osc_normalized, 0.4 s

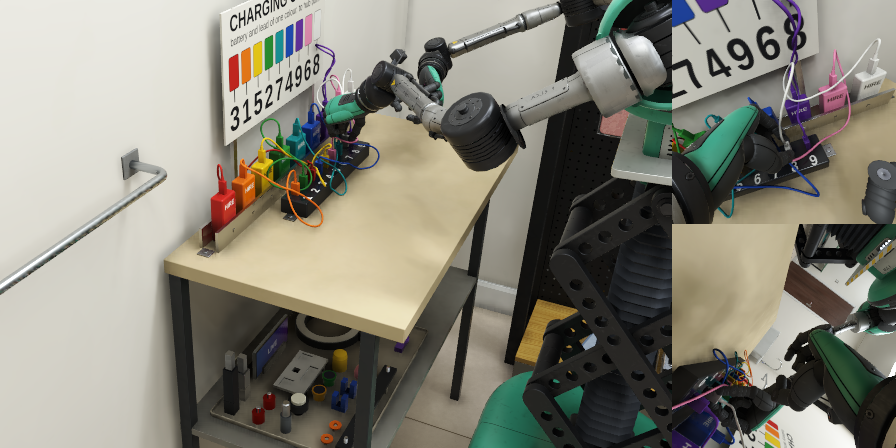R 508 -91 120, 51 84 -18, -86 49 -16, 13, tips 17 27 107, 17 67 108, 6 43 74, -10 41 66, -21 39 60. L 614 -54 63, 8 -34 -94, -100 -6 -6, 3, tips 14 -34 124, 16 -59 126, 7 -45 62, -10 -43 56, -22 -41 51. Base. Camera 28 1398 744, 33 -80 -50, -92 -40 4

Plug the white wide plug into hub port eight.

[0.000, 0.000, 0.000, 0.000, 0.000, 0.000, 0.71, 0.000, 0.000, 0.000, 0.000, 0.000, 0.000, 0.000, 0.000, 0.000, 0.000, 0.000, 0.000, 0.000, 0.000, 0.000, 0.002, 0.004, -0.025, 0.000, 0.000, 0.000, 1.00, 0.006, -0.014, -0.007, 0.007, 0.013, -0.013, 0.000, 0.000, 0.000, 0.000, 0.000, 0.000, 0.000, 0.000, 0.000, 0.000, 0.000, 0.000]
